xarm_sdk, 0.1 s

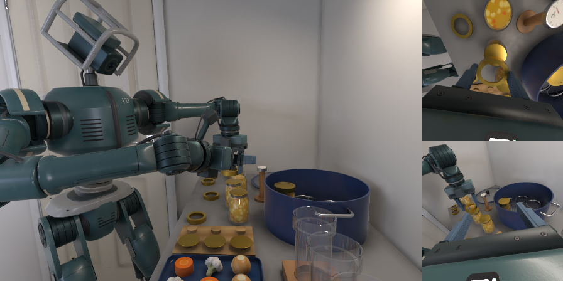R 516 92 248, -4 97 -23, 100 4 0, 100. L 376 283 149, -1 -2 -100, 98 18 -1, 65. Base. Camera 853 -400 392, -62 76 -17, 78 63 -4
right.set_servo_cartesian([516.2, 91.9, 248.4, -179.8, -76.4, 92.0])
right.set_gripper_position(769)
left.set_servo_cartesian([376.2, 282.7, 149.1, -179.5, 0.9, 100.6])
left.set_gripper_position(500)
base.move(0.0, 0.0, 0.0)

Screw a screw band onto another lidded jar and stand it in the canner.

right.set_servo_cartesian([516.4, 92.3, 248.5, -179.9, -76.4, 92.1])
left.set_servo_cartesian([374.0, 302.8, 122.1, -179.6, 0.8, 100.6])
left.set_gripper_position(434)
base.move(0.0, -0.3, 0.0)
